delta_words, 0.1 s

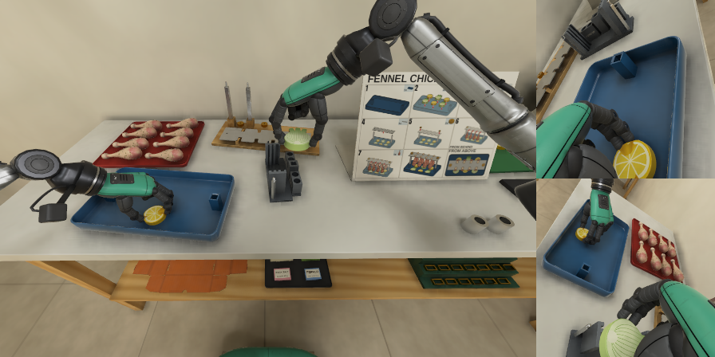R 60 224 343, 0 100 -1, -96 1 29, 50, tips 15 13 124, 24 77 126, 6 79 125, -10 43 56, -22 42 51. L -289 405 283, 0 100 1, -86 1 -51, 44, tips 15 -16 125, 24 -75 125, 6 -75 126, -10 -41 65, -21 -40 58. Base. Head 0 34. Camera 426, 0 71 71, 100 0 0

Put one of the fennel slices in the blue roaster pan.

R right 0 close 15t501511499i499496499m500493498r500499500l501499500 L down 1 open 16t500508500i500489500m500489500r500500502l500500501 B500500500 E499500
